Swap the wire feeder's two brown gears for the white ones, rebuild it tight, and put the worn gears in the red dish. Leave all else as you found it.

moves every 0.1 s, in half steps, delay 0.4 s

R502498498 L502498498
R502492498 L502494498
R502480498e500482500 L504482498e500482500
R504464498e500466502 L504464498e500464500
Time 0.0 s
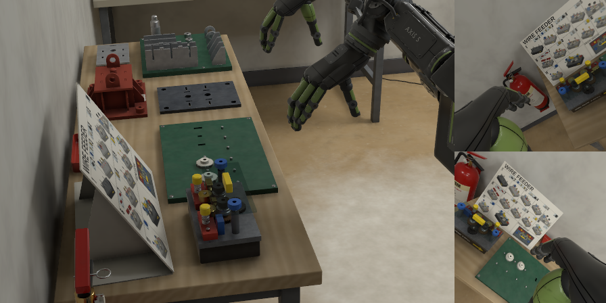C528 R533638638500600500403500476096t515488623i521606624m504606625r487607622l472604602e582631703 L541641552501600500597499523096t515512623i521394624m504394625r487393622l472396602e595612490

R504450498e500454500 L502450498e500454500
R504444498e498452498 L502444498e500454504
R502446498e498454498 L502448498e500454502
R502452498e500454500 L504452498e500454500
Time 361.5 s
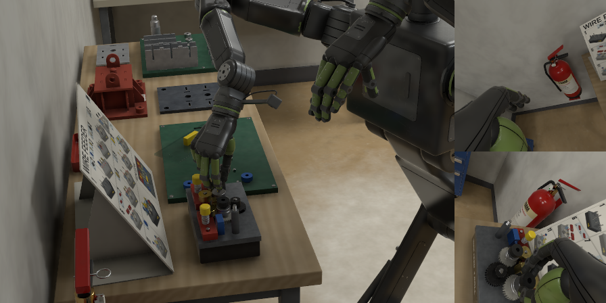C528 R492694587500600500451500413018t515530624i524561625m507564625r490542559l478541554e489620680 L545620520501600501584499554096t515512623i521394624m504394625r487393622l472396602e622605494

Rt501515496i499494499m499493498
Rt501517495i499494498m499492497r500501498l500501499
hold
Rt501513497i499496499m500493498l501500499
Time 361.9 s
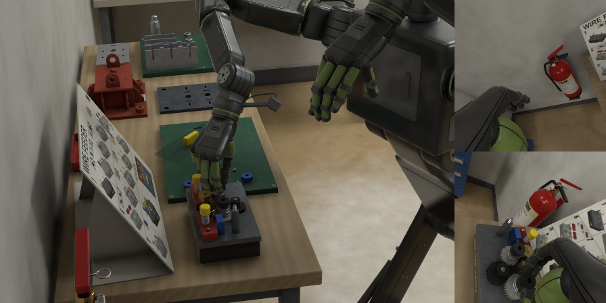C528 R492696587500600500451500413018t515529624i524561625m507564625r490542558l478541553e489621680 L545620520501600501584499554096t515512623i521394624m504394625r487393622l472396602e622605494

R500500500500506500500t501512497m500494498
R500500500500514500500t501511497r500500499
R500500500500530500500t500510497i499497499m500495498
R500500500500550500500t500508498i500499499m500496498
R500500500500574500500t500506499m500497499r500500501e488496438
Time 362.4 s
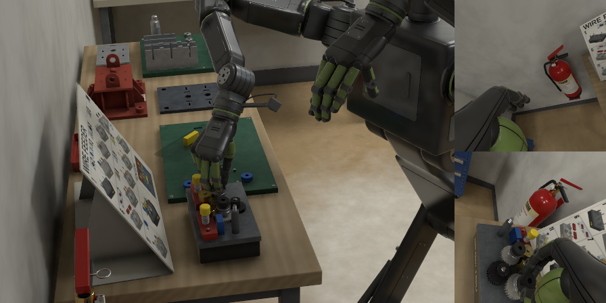C528 R492696587500600500450500414017t515530624i524560625m506563625r490543556l478542551e488621680 L545620520501600501584499554096t515512623i521394624m504394625r487393622l472396602e622605494

R500500500501598498500l500500501
R498500499500610500500t501510498i499497500m500495499
R499500502500616500500t501512497m500495498
R499500502500616500500r500500499e504512395
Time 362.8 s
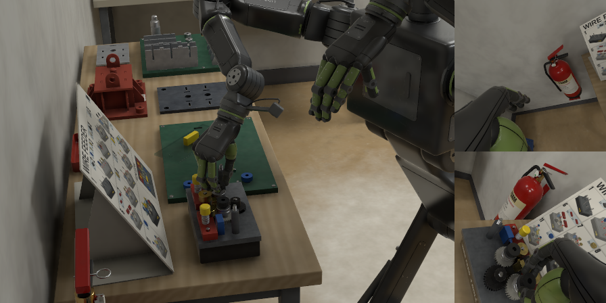C528 R491696587501600500423501437018t515529624i524561625m506563625r490543556l478542551e487622672 L545620520501600501584499554096t515512623i521394624m504394625r487393622l472396602e622605494

R499500502501616498500t502509498i500499500l500500499e512498401
R499500502501616498500t502506498m500497499l501500500e522476409
R500500504500616500500t502505499i500500499r500499501l501500501e527470418
R500498504500616500500t502504499m500498499r500499503l501499502e521490437
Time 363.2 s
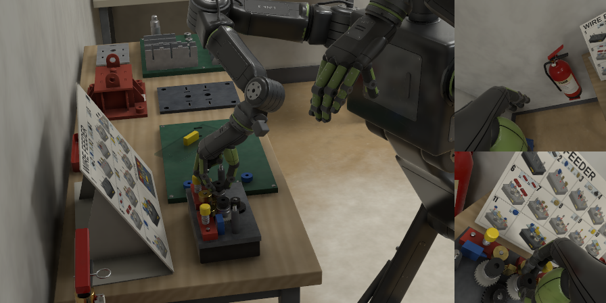C528 R490696587501600499401502514018t514530624i523560625m506563625r490543557l478542552e486623651 L545620520501600501584499554096t515512623i521394624m504394625r487393622l472396602e622605494

R500498504501616498500m500497499r500499503l500499503
R500500504499616497500t502508498i499497499m499495498l500499502
R500500504498614499500t502512497i499495499m499492498r500500499l501500500
R502498505498614499500t502515495i499493498m499490496r500501498l500501498
